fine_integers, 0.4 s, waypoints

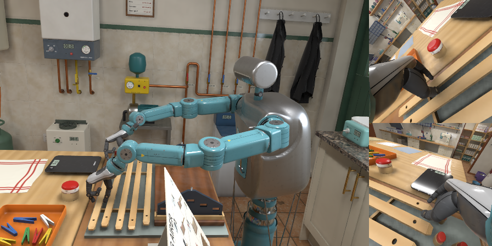R 753 -3 901, 0 50 -87, 100 2 1, 14, tips 15 26 124, 15 67 126, 6 44 74. L 747 348 901, 0 0 -100, -100 -2 0, 15, tips 15 -26 125, 15 -67 125, 6 -44 74. Base. Camera 542 1322 1516, -8 -95 -31, -100 7 6
75254,-278,90110,-19088,-19460,-5182,1421,1540,2585,12432,1544,6660,12570,604,4352,7446,74694,34839,90067,-22367,22027,-43,1466,1499,-2581,12476,1548,-6728,12527,627,-4367,7398,0,0,0

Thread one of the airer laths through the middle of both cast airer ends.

75614,-326,90109,-19164,-19405,-5073,1418,1526,2597,12433,1529,6688,12574,630,4324,7509,75131,34727,90167,-22332,22120,-86,1414,1499,-2587,12477,1527,-6763,12531,647,-4368,7320,32,-12,6
